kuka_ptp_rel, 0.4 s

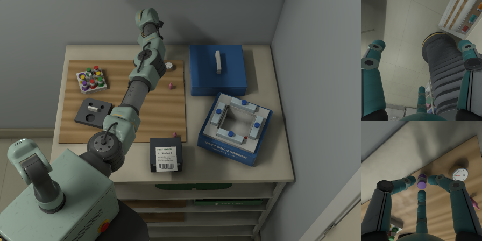R joints 88 76 -112 36 -97 83 -42, 348 -795 891, 4 -9 -99, -91 40 -8, 29, tips 0 -22 147, 20 11 146, -19 11 146. L joints 106 22 -89 104 -112 114 -46, 449 56 1085, 0 0 -100, 0 -100 0, 142, tips 0 82 147, 71 -41 147, -71 -41 147. Torso joints 380. Base. Camera -466 174 2362, 29 -45 -84, -80 -59 4

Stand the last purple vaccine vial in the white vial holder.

R: GRIP(19.6)
R: SET_thumb({thumb_x 0.0, thumb_y 4.6, thumb_z 0.0})
R: SET_index({index_x -3.7, index_y -1.5, index_z 0.0})
R: SET_middle({middle_x 3.7, middle_y -2.0, middle_z 0.0})
